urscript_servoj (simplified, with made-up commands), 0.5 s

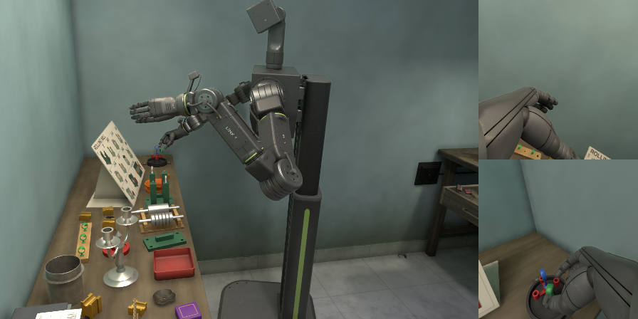R joints 40 69 -73 92 13 -20 131, 559 -367 91, 42 55 -72, 75 -66 -6, 19, tips 13 17 104, 13 61 105, 5 36 62, -9 34 55, -18 33 50. L joints -19 49 54 138 71 -60 85, 420 360 444, 63 -71 -31, -75 -67 1, 81, tips 13 10 103, 18 -89 104, 3 -90 105, -11 -90 102, -24 -88 86. Torso joints 801. Base. Camera 106 1467 689, 4 -94 -33, -100 -5 5
right: servoj([0.7028, 1.2075, -1.2658, 1.6028, 0.2273, -0.3531, 2.2833])
right: rq_move(195)
right: set_thumb([0.013, 0.017, 0.104])
right: set_index([0.013, 0.061, 0.105])
right: set_middle([0.005, 0.036, 0.062])
right: set_ring([-0.009, 0.034, 0.055])
right: set_little([-0.018, 0.033, 0.050])
left: servoj([-0.3386, 0.8637, 0.9421, 2.4078, 1.2423, -1.0536, 1.4911])
left: rq_move(0)
left: set_thumb([0.013, 0.010, 0.103])
left: set_index([0.018, -0.089, 0.104])
left: set_middle([0.003, -0.090, 0.105])
left: set_ring([-0.011, -0.090, 0.102])
left: set_little([-0.024, -0.088, 0.086])
set_torso([0.801])
set_base([0.000, 0.000, 0.0000])

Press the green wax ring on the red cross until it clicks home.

right: servoj([1.0080, 1.1503, -1.4930, 1.6436, 0.5706, -0.7302, 1.7783])
right: rq_move(194)
right: set_ring([-0.009, 0.034, 0.056])
right: set_little([-0.018, 0.033, 0.049])
left: servoj([-0.3385, 0.8640, 0.9428, 2.4073, 1.2437, -1.0540, 1.4902])
set_base([0.000, 0.000, -0.0001])
